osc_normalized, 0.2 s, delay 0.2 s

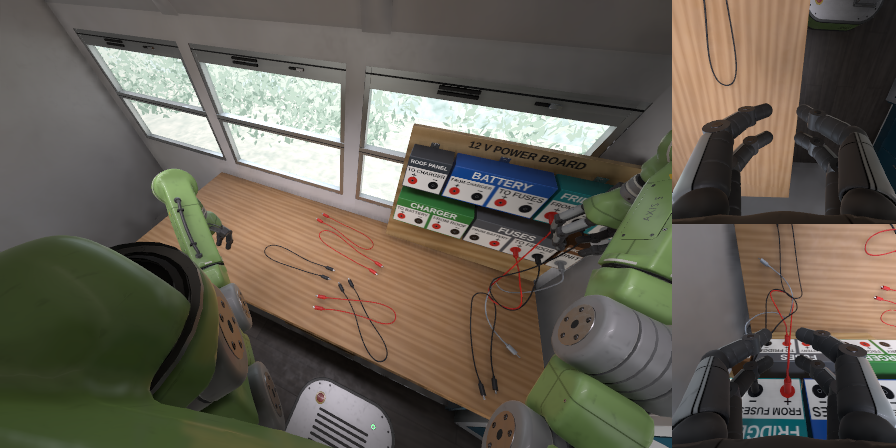R 588 -334 401, 10 -1 -100, -2 100 -2, 26, tips 18 -21 146, 18 21 146, -18 21 147, -18 -21 147. L 325 523 224, 0 1 -100, -100 -2 0, 26, tips 18 21 147, 18 -21 147, -18 -21 147, -18 21 147. Base. Camera 104 23 820, 59 26 -76, 40 -92 -1

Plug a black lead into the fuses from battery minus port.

[-0.001, 0.006, 0.002, -0.004, 0.000, 0.000, 0.59, 0.000, 0.000, 0.000, 0.000, 0.000, 0.000, 0.000, 0.000, 0.000, 0.000, 0.000, 0.000, 0.000, 0.005, -0.003, 0.000, 0.000, 0.000, 0.59, 0.000, 0.000, 0.000, 0.000, 0.000, 0.000, 0.000, 0.000, 0.000, 0.000, 0.000, 0.000, 0.000, 0.240, -0.003]
